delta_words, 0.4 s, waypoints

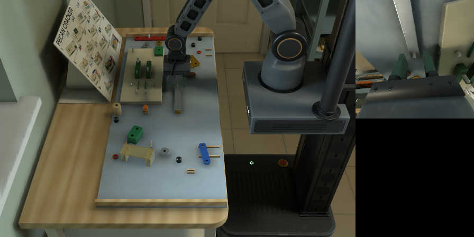R -21 970 1188, 0 100 0, -100 0 1, 36. Base. Camera 1025, -2 70 72, 100 2 0

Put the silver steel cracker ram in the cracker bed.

R down 25 B500500500
